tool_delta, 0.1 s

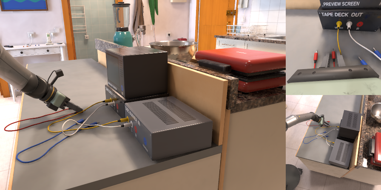R -274 348 898, 61 65 45, 60 0 -80, 21. Base. Camera 370, -1 31 95, 100 2 0

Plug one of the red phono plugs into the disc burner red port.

R496500503500500500500
